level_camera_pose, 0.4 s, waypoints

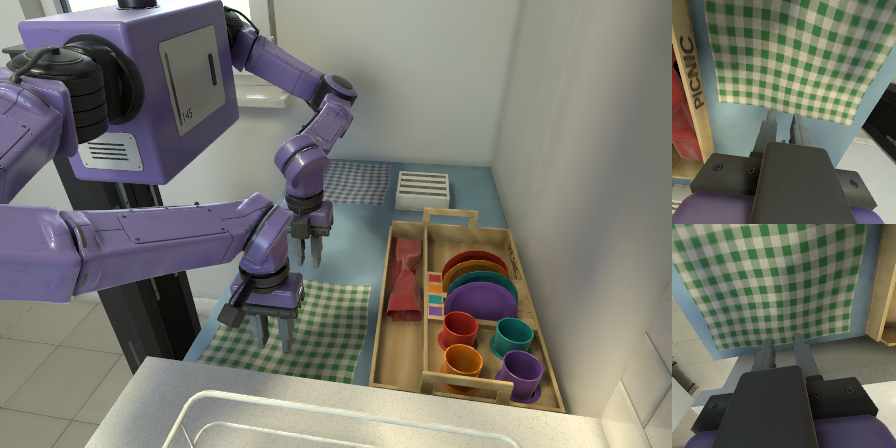R -107 509 466, 0 100 1, 98 0 -18, 29. L -65 508 671, 0 100 0, -98 0 18, 22. Base. Camera 1405, -1 54 84, 100 2 0
R473627366500600501598500482029 L484627418500600500402500518022 B500500500

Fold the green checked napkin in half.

R470638366500600500598500482017 L480638417500600500402500518022
